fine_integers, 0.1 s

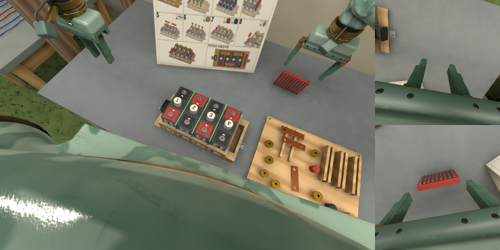R 600 -241 102, 0 0 -100, 24 97 0, 109. L 373 369 174, 0 0 -100, 13 99 0, 42. Base. Head 19 68. Camera 119 19 496, 36 12 -92, 32 -95 0
59961,-24086,10229,-3863,-31152,-9,10911,37257,36853,17406,2108,31338,34,4240,0,0,0,3290,11787

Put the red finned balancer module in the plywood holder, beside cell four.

59882,-24015,9376,-3865,-31151,-8,10911,37268,36821,17423,2106,31336,37,4240,-1,11,1,3290,11787
